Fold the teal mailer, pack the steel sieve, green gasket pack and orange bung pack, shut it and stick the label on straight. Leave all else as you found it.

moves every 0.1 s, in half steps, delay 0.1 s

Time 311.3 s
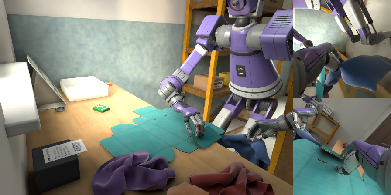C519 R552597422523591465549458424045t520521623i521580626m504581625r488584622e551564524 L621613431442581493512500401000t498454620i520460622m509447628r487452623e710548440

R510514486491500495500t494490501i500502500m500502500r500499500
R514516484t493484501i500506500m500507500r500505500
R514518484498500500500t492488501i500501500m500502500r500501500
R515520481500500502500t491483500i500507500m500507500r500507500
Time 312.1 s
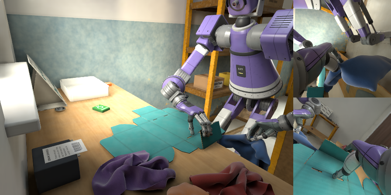C519 R556595417523591465549458424086t519499625i521599626m504600625r488599622e551564520 L621613431442581493512500401000t498454620i520460622m509447628r487452623e710548440

Rt491472489r500509498
Rt490472488i500503499
Rt490471487r500502500
Rt490470485
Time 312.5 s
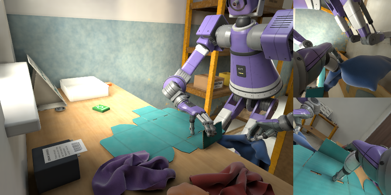C519 R557594416523591464549458424096t517494625i521609622m504609624r487610620e551564520 L621613431442581493512500401000t498454620i520460622m509447628r487452623e710548440

R491534509t490469484
Rt489468483
Rt489467482
hold
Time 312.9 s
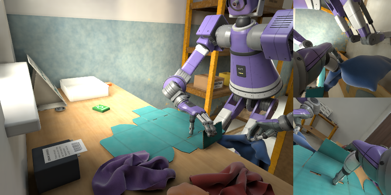C519 R557594416523591465549458424096t513483621i521609623m504609623r487610620e551564520 L621613431442581493512500401000t498454620i520460622m509447628r487452623e710548440

Rt494478486
Rt496484490 L496502501
Rt499490493 L479512511502492500500
Rt501493495 L457528525502480500500
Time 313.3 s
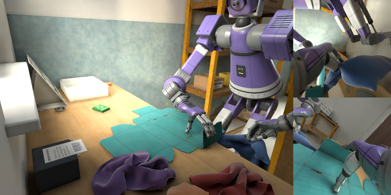C519 R556595416522591465549459423096t509473616i521609623m504609623r487610620e551564520 L620614432442581492514500401000t498454620i520460622m509447628r487452623e709550441

Rt502495496 L444536533500478502500
Rt503495497 L441536539499482504500
Rt504496497 L442536543499486504500
Rt500499499i500499500 L446534543499488504500
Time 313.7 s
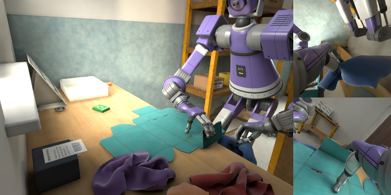C519 R556595417521591465550459424096t510475616i521609623m504609623r487610620e551564520 L608622439442580484528501404000t498454620i520460622m509447628r487452623e703559449

Rt504503502i500493503m500497501r500494502 L462524530499492504500
Rt505513506i499486504m500493501 L486508512
Rt506523509i499481505m500489502r500494501
Rt505522507m500492501
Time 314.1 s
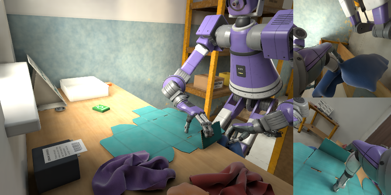C519 R555595417520592466550461423096t512478618i520596627m504602625r488604622e550563521 L603624443441578481531500405000t498454620i520460622m509448628r487452623e700562453

Rt503523506i500489501m500491501r500494500
Rt502518504i500495499m500493500r500490500
Rt502512503i500500498m500496500r500490500 L499502496
R513530494t502509503i500503499r500493500 L501502496
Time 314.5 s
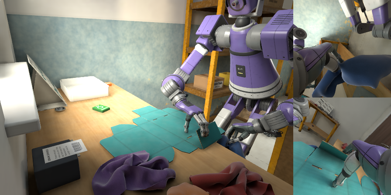C519 R554595418519593467550462422092t513483621i520587627m504593625r488594622e550563521 L603624443441579481531500405000t498454620i520460622m509448628r487452623e700562452

Rt502507502i501503499m500499500r500495500 L501502496
Rr500496500
Rt502507502i500517497m500515499r500519498
Rt502506502r500519499
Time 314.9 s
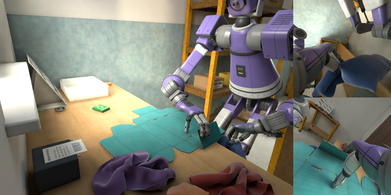C519 R554595418519592467550462422096t513481620i521594626m504596626r488594622e550563521 L603624443441579481531500405000t498454620i520460622m509448628r487452623e701561452

Ri500514497
Ri500504499r500503500
Rt502506502i500503499m500502499r500501499
Rt503507502
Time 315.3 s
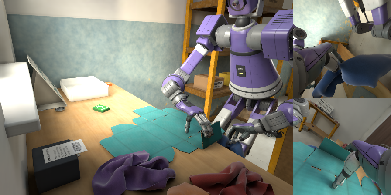C519 R554595418520592467550462423096t513480620i521608623m504608624r488609621e550563520 L603624443441579481531500405000t498454620i520460622m509448628r487452623e701561452

Rt503508503
Rt504510503r500501500
Rt504511503
Rt504512504
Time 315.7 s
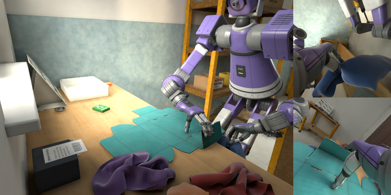C519 R554595418520592467550462423096t513480620i521609622m504609624r487610620e550563520 L603624443441579481531500405000t498454620i520460622m509448628r487452623e701561452

Rt505513504
Rt505513504
Rt505514504
Rt505515504
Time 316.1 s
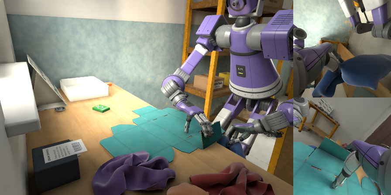C519 R554595418519592467550462423096t514480620i521609622m504609624r487610620e550563521 L603624443441579481531500405000t498454620i520460622m509448628r487452623e701561452

Rt505516504
Rt506517504
hold
Rt506517504
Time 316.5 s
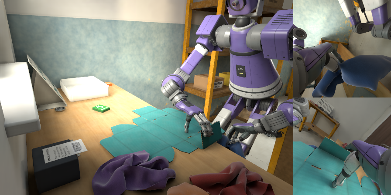C519 R554595418519593467550462422096t514482620i521609622m504609624r487610620e550563521 L603624443441579481531500405000t498454620i520460622m509448628r487452623e701561452

Rt506517504
hold
hold
hold
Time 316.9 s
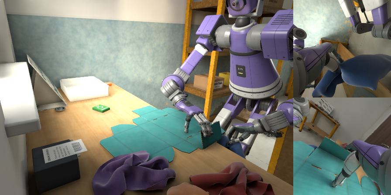C519 R554595418519593467551462422096t515483620i521609622m504609624r487610620e550563521 L603624443441579481531500405000t498454620i520460622m509448628r487452623e701561452

hold
Rt506516504
hold
hold
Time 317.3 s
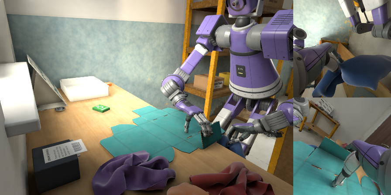C519 R554595418519593467551462422096t515482620i521609622m504609624r487610620e550563521 L603624443441579481531500405000t498454620i520460622m509448628r487452623e701561452

hold
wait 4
Rt506516504
hold
hold
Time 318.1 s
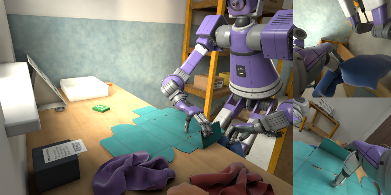C519 R554595418519593467551462422096t515482620i521609622m504609624r487610620e550563521 L603624443441579481531500405000t498454620i520460622m509448628r487452623e701561452

hold
hold
Rt506515504 L498534462497500507500e485512492
L497564428496500513500e471522482
L499566427496500513500e467524481
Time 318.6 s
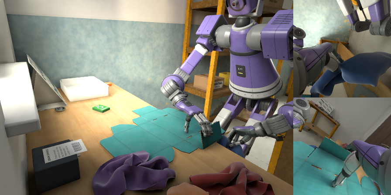C519 R554595418519593467551462423096t515482620i521609622m504609624r487610620e550563521 L603631436437575480531500405000t498454620i520460622m509447628r487452623e698564450

Rt506515505 L500552447497500509500
L505542469499500504500
Ri500499500 L508532487
L509526495
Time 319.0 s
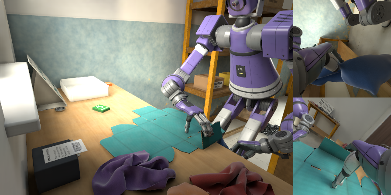C519 R554595418520592467551462423096t514481620i521609622m504609624r487610620e550563520 L604639428434572479531501405000t498453620i520460622m509447628r487452623e693567449

Rt506517505 L512524500
L515518506
L518514509
hold
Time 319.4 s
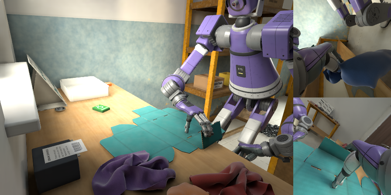C519 R554595418520592467551462423096t514481620i521608622m504609624r487610620e550563520 L607643429434572479531501405000t498453620i520460621m509447628r487451623e693567450

Rt506516504 L502502502
hold
hold
Rt506516504
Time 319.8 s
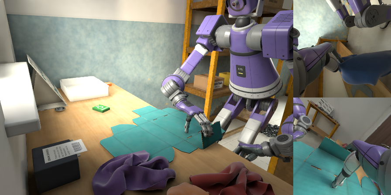C519 R554595418519592467551462423096t515482620i521608622m504609624r487610620e550563521 L607643430434572479531500405000t498453620i520460621m509447628r487451623e693567450

hold
L498502498
Rt506515504
L498500498
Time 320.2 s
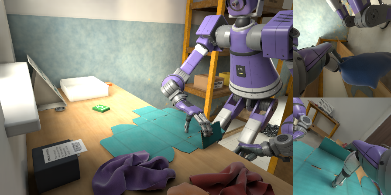C519 R554595418519593467551462423096t515482620i521608622m504609624r487610620e550563521 L607643430434572479531500405000t498453620i520460621m509447628r487451623e693567450

hold
hold
hold
hold
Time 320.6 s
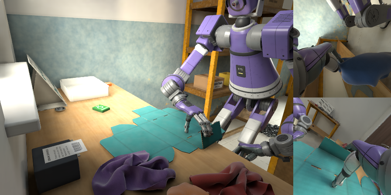C519 R554595418519593467551462423096t515482620i521608622m504609624r487610620e550563521 L607643430434572479531500405000t498453620i520460621m509447628r487451623e693567450

hold
hold
hold
hold
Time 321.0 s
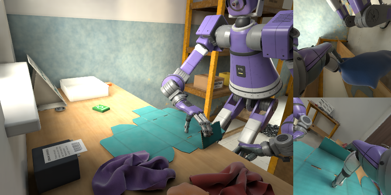C519 R554595418519593467551462423096t515482620i521608622m504609624r487610620e550563521 L607643430434572479531500405000t498453620i520460621m509447628r487451623e693567450

hold
hold
hold
R517514493 L505458491499502496500
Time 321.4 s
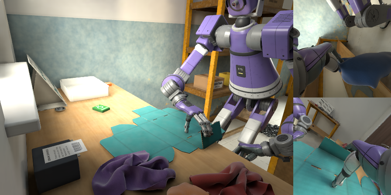C519 R554595418519593467551462423096t515482620i521608622m504609624r487610620e550563521 L607643430434572479531500405000t498453620i520460621m509447628r487451623e693567450

R519500491t503511504i500499501m500498501r500497502 L512414484501504494500
R520490487490498489500t501506503i500497502m500495502r500495502 L514398484503504493500
R516484487493498493500t498502502i500495503m500493502r500492501 L512396486503504493500
R514484488500496498500t498506500i500489502m500489500r500489500 L507396491503502491500
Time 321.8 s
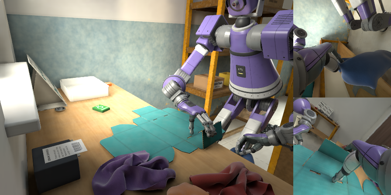C519 R557593416523591466550459424096t517491624i521606624m504605625r488605622e551563519 L609623427437576481528500404000t498453620i520460621m509447628r487451623e703558444

R514486486504494501500t498509500i500489501m500493500r500489500 L503392493505498491500
R514490484507492503500t499512500i500491500m500490500r500488500 L501396496505494491500e523464478
R512494486509492505500i500490500m500488500r500488500 L502394498504492489500e519468479
R510496488509492505500t500504499i500488500m500488500r500488500 L500394498504492489500e516468473
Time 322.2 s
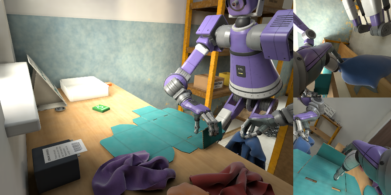C519 R560591413523593471555464425073t515504626i521592625m504592625r488589622e550560514 L610600426444581481532500405000t498453620i520460621m509447628r487451623e708549438

R511500490507492503500t500502498i500488500m500488500r500488500 L500394498504490489500e510470470
R509502491505494503500t500508500i500488500m500488500r500488500 L498394498505490491500
R507506493505496503500t500511500i500488500m500488500r500494500 L497418496503494493500
Rt500511500i500495500m500495500r500495500 L497460496
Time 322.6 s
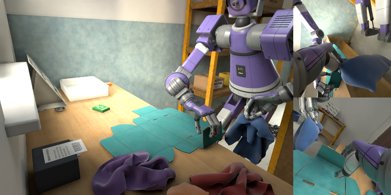C519 R562591411522595477560468426051t515511625i521576625m504576625r488575622e550558510 L610580425451585480537500407000t498453620i520460621m509447628r487451623e710544431

R500502498t500510500i500495500m500495500r500497500
Rt500502500m500498500r500497500 L500500500
Rt501510498i500490498m500494499
Rt500503500i500499500m500499500
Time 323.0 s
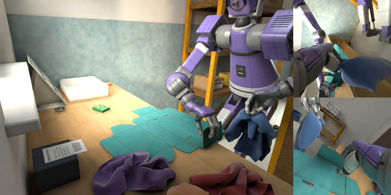C519 R562591411521595477560469426037t515519624i521570625m504571625r488572622e550558509 L610578425451585480537500407000t498453620i520460621m509447628r487451623e709543430

Rt500508499i500497500m500498500
Rt500499501i500504501m500502501
Rm500501500
hold
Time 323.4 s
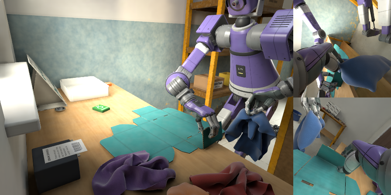C519 R562591411521595477560469426033t515523624i521570625m504571625r488572622e550558509 L610578425451585480537500407000t498453620i520460621m509447628r487451623e710543430

Rt500499500
hold
hold
hold
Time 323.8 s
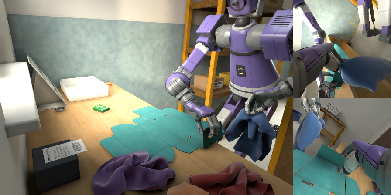C519 R562591411521595477560469426034t515522624i521571625m504571625r488572622e550558509 L610578425451585480537500407000t498453620i520460621m509447628r487451623e710543430

hold
hold
hold
hold
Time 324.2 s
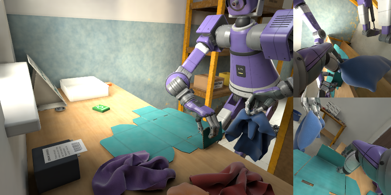C519 R562591411521595477560469426034t515522624i521571625m504571625r488572622e550558509 L610578425451585480537500407000t498453620i520460621m509447628r487451623e710543430

hold
hold
hold
hold
hold
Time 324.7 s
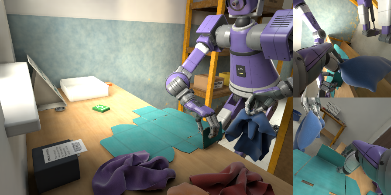C519 R562591411521595477560469426034t515522624i521571625m504571625r488572622e550558509 L610578425451585480537500407000t498453620i520460621m509447628r487451623e710543430

hold
hold
Rt500505500i500496500m500496500r500495500
Rt500506499i500497500m500499500
Rt500501500i500499500r500499500
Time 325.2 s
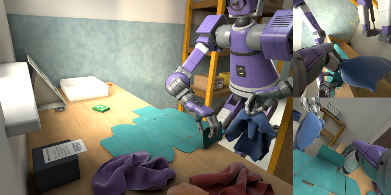C519 R562591411521595477560469426028t515526624i521568625m504569625r488569622e550558509 L610578425451585480537500407000t498453620i520460621m509447628r487451623e710543430

Rt500502500i500498500m500499500r500499500
Rt501510497i500493498m500496499r500499500
Rt500501500i500498500m500497500
Rt500504500i500497500m500499500
Rt499495502i500503501
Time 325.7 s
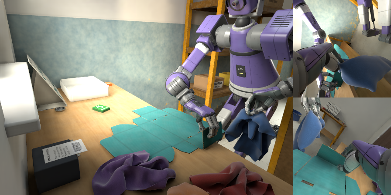C519 R562591411521595477560469426020t516531623i521565625m504567625r488567622e550558509 L610578425451585480537500407000t498453620i520460621m509447628r487451623e710543430

Rt500502500i500498500m500499500r500495500
Rt499499500i501500500m500500501r500499500
Rt500504500i500496500m500496500r500495500
Ri500496500m500495500r500495500
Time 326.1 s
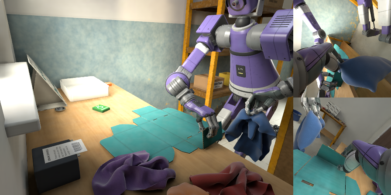C519 R562591411521595477560469426021t515530624i521564625m504567625r488565622e550558509 L610578425451585480537500407000t498453620i520460621m509447628r487451623e710543430

Ri500496500m500495500
Rt500504500i500495500m500495500r500495500
Ri500496500m500495500r500494500
Rt500504500i500495500m500495500r500494500
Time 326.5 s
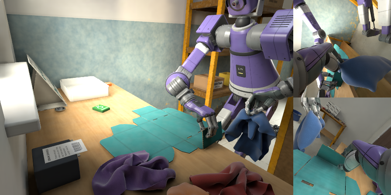C519 R562591411521595477560469426010t515534624i521559625m504560625r488559622e550558509 L610578425451585480537500407000t498453620i520460621m509447628r487451623e710543430

Rt500504500i500495500m500495500r500494500
Rt500504500i500495500m500495500r500500499
Rt499504500i500495500m500495500
Rt500506498i500496498m500498499r500498499
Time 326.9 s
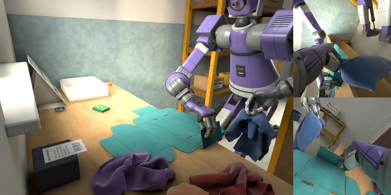C519 R562591411521595477560469426001t515538625i521554626m504554626r487555622e550558509 L610578425451585480537500407000t498453620i520460621m509447628r487451623e710543430

Rt502517493i499490495m500496497r500498499
Rt504528486i498485492m501493495r501497499
R495500507t504528486i498484493r501497499 L499486492502498498500
R485500521500502500500t504528486i500483492m501492496 L497452470504496489500
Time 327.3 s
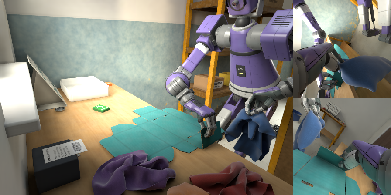C519 R562591411521595477560469426000t515541623i518553625m504553625r488554621e550558510 L610578425451585480538500407000t498453620i520460621m509447628r487451623e709543429

R475500532500504500500t505527487i503482492 L493422453507496483500
R469500537500506500500r500496498 L485412452507494483500
R468500539500506500500 L478410459507492483500
R470500541500506500500 L473412466506490485500
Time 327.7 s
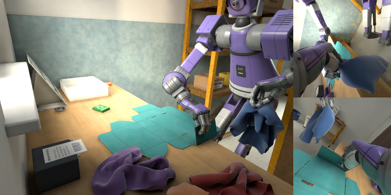C519 R556591418520595476558469424000t515541623i518553625m505553625r488553621e547559517 L608562416462591483541500409000t498453619i520460621m509447628r487451623e702534411

R468500541500506500500 L467408467504488489500
R465500546500506500500 L465408469505486491500
R463500548500506500500e485498547 L467416473505486493500
R461500548500508500500e485496549 L474432478503488495500
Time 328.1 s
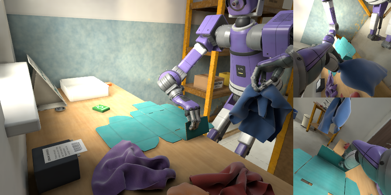C519 R549591427519595475554469422000t515541624i518553625m505553624r488553621e544560527 L602543409472594484550500413000t498453619i520460621m509447628r487451623e693517396

R465500546500506498500 L482454487502492498500
R472500539500506498500 L491478493
R478500528
R485500519502502500500
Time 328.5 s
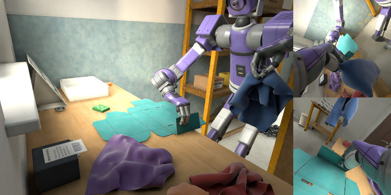C519 R542591436518595474550468420000t515541624i518553625m505553624r488553621e543560535 L599534406474595484554500416000t498453619i520460621m509447628r487451623e691511394

R490502512
hold
R500500502
hold
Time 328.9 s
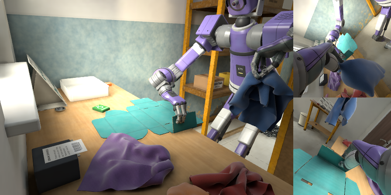C519 R540591438518595474550469419000t515541624i518553625m505553624r488553621e542559536 L599534406474595483554500416000t498453619i520460621m509447628r487451623e691511394

R500500500
Rr500498499
hold
hold
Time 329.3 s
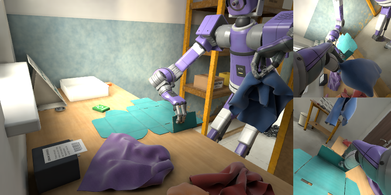C519 R540591438518595475550469419000t515541624i518553625m505553624r487553621e542559536 L599534406474595483554500416000t498453619i520460621m509447628r487451623e691511394

hold
hold
hold
hold
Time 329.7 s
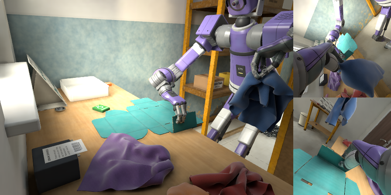C519 R540591438518595475550469419000t515541624i518553625m505553624r487553621e542559536 L599534406474595483554500416000t498453619i520460621m509447628r487451623e691511394

hold
L462502488500502500500
R502500500500496500500 L421506476498506502500
R502500498500494500500 L404510468498508502500e429372470
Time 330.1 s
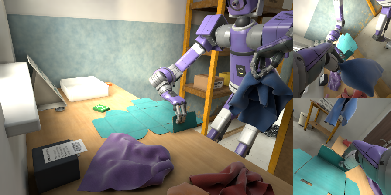C519 R540591438518595475550469419000t515541624i518553625m505553624r487553621e542559536 L594535405473595484553500415000t498453619i520460621m509447628r487451623e686499390

R502500498500496500500 L404512470499506504500e416398478
R502500498500496500500t504527487i501481491m500493497 L405514472497506505500e404424482
R502500498500496500500 L405516474497506505500e405446486
L407520474499506506500
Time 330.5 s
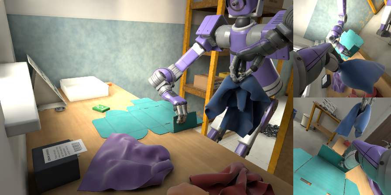C519 R540591438519595475553469422000t515541624i520553625m504553625r487552620e542559534 L573538398471594484548500412000t498453619i520460621m509447628r487451623e666481386

L407524476499504506500
Rt503527487i499482492m500494497 L405528476497504507500
L414528479
L446520488499502504500
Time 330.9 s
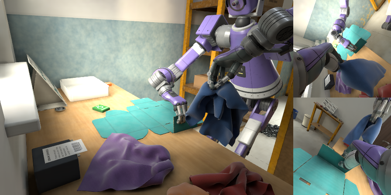C519 R540591438519595475554469422000t516541624i522553626m504553625r487552620e542559534 L553543393468593484545500411000t498453619i520460621m509447628r487451623e646480385

Rt502526487i497483492r500499500 L481506497
hold
Rt500527487i495486493
Ri492490495
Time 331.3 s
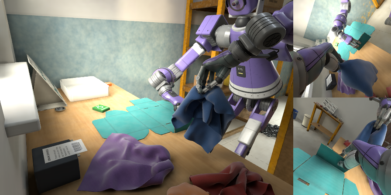C519 R541591438519595475554469422000t520540624i528552625m504552625r487552621e542559534 L549544392466593484545501411000t498453619i520460621m509447628r487451623e644481385

Ri494487494r501498499
Rt500525488i498481491r501497499
R500500500
hold
